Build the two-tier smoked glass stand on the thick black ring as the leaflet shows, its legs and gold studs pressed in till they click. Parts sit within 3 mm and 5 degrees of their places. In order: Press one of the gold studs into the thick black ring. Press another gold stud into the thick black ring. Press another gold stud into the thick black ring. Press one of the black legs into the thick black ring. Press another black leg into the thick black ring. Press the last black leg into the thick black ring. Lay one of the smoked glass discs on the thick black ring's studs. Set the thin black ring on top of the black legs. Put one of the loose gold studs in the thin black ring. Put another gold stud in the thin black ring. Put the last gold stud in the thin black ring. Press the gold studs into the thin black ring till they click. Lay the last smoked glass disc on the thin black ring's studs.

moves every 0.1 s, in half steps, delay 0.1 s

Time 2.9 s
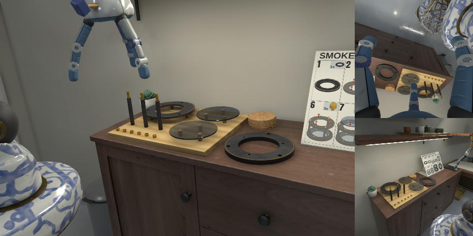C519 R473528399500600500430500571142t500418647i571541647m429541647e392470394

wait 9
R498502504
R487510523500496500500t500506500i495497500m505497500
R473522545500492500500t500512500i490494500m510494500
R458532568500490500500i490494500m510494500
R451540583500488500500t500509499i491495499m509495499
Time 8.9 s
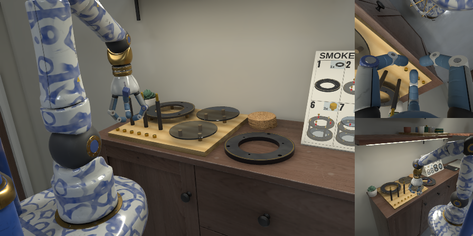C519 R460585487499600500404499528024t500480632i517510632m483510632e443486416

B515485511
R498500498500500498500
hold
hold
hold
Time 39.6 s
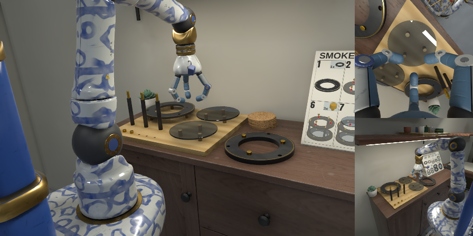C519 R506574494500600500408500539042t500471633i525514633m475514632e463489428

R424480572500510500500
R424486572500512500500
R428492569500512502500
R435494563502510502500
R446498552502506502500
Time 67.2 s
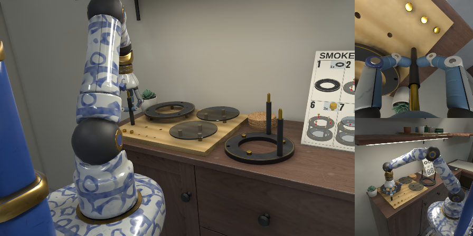C519 R450593539500600500413500550013t500486633i512507634m487507633e458503463

Rt500527474i469483457m531483458
Rt500526476i469483460m531483460
hold
hold
hold
R500482500
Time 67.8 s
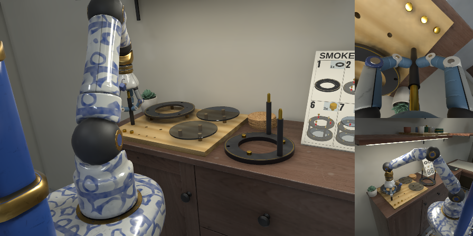C519 R450593539500600500413500550010t500487632i511506632m488507632e458503463

R502464498
R511444491
R524438481
R551452459
R575472440
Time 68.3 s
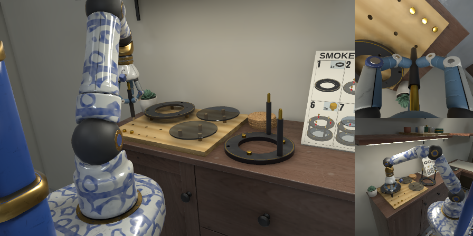C519 R454581537500600500413500550010t500487632i511506632m488507632e459498456

R588488429
R590496427
R590500427
R588500427
R588498427
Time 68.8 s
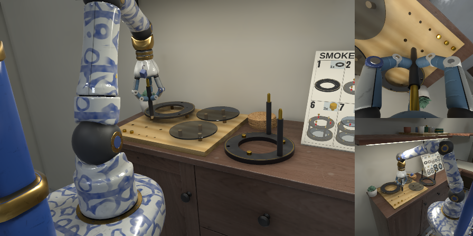C519 R477579518500600500413499550010t500487632i511506632m488507632e463492440

R590498427
R590498427500500500500
R588500427
R588500427
R590498429
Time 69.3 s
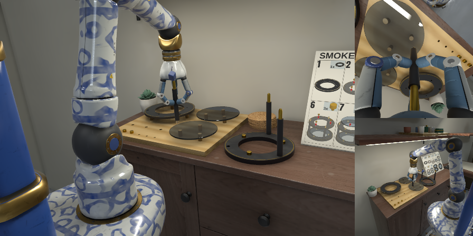C519 R498579501499600501413499550010t500487632i511506632m488507632e464489432

R590498429
R590500429
R588500427t500524478i469483459m530481460
R586502429
R573514442
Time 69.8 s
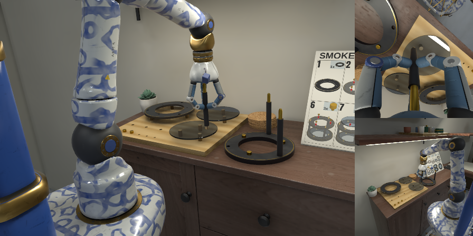C519 R522579481499600501413499550010t500487632i511506632m488507632e467489428

R557524456500500498500
R535530474
R515530488
R504520496
hold
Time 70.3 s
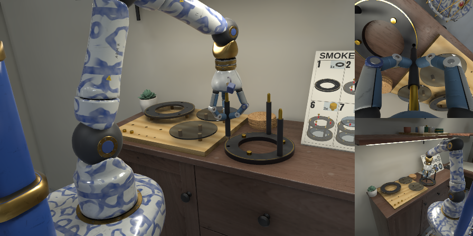C519 R535586471499600501413499550010t500487632i511506632m488507632e473491429

R498500500
hold
hold
hold
R498510502
R498520502
